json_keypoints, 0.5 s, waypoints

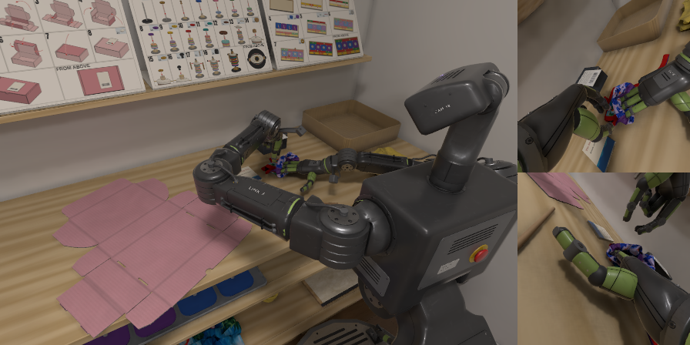R 556 -13 718, 26 18 -95, 65 69 31, 95, tips 120 35 37, 26 139 101, 4 150 106, -18 144 97, -24 37 55. L 594 74 850, 7 -5 -100, -82 56 -9, 26, tips 15 -26 124, 23 -68 125, 6 -68 125, -10 -40 66, -22 -39 60. Base. Camera -291 546 1466, 75 -34 -57, -40 -91 2
{"right": {"points": [524.5, -35.2, 832.0, 518.4, -53.1, 700.3, 593.4, 26.3, 736.1], "thumb": [120.0, 34.6, 37.0], "index": [26.1, 139.5, 101.2], "middle": [4.0, 149.6, 106.0], "ring": [-17.6, 144.4, 97.2], "little": [-23.7, 37.0, 54.7]}, "left": {"points": [585.0, 80.1, 969.5, 574.9, 86.8, 847.9, 613.0, 60.9, 852.1], "thumb": [15.0, -26.5, 124.2], "index": [23.4, -67.7, 125.3], "middle": [6.4, -67.8, 125.1], "ring": [-9.8, -40.1, 65.9], "little": [-21.5, -39.1, 59.8]}, "base": [0.0, 0.0, 0.000]}

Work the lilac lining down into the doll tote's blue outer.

{"right": {"points": [524.5, -35.4, 831.9, 518.3, -53.2, 700.2, 593.5, 26.3, 736.3], "index": [26.2, 139.4, 101.3], "middle": [4.0, 149.2, 105.4], "ring": [-17.7, 144.4, 97.1], "little": [-23.7, 37.0, 54.6]}, "left": {"points": [586.4, 84.7, 959.8, 583.1, 87.0, 838.7, 610.0, 67.6, 842.2], "thumb": [15.5, -33.5, 123.2], "index": [23.4, -64.7, 124.8], "middle": [6.4, -64.8, 124.6], "ring": [-9.8, -40.1, 64.9], "little": [-21.4, -39.1, 58.8]}}
